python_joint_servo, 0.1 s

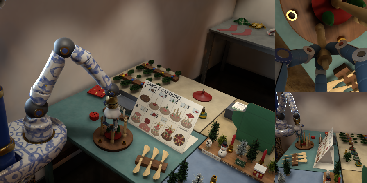R joints 23 20 -15 122 11 35 7, 377 -228 875, 6 -2 -100, 61 -79 5, 7, tips 0 -9 144, 13 9 145, -9 5 145. Torso joints 493. Base. Camera -660 -1124 1937, 70 50 -51, 62 -78 9
arm.servo_j([0.409, 0.351, -0.257, 2.136, 0.186, 0.612, 0.117])
arm.gripper.move(0.007)
arm.move_thumb(0.000, -0.009, 0.144)
arm.move_index(0.013, 0.009, 0.145)
arm.move_middle(-0.009, 0.005, 0.145)
torso.move(0.493)
base.move(0.000, 0.000, 0.000)

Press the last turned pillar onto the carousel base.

arm.servo_j([0.415, 0.373, -0.250, 2.140, 0.197, 0.587, 0.107])
arm.gripper.move(0.041)
arm.move_thumb(0.002, 0.019, 0.123)
arm.move_index(-0.031, -0.012, 0.098)
arm.move_middle(0.028, -0.018, 0.106)
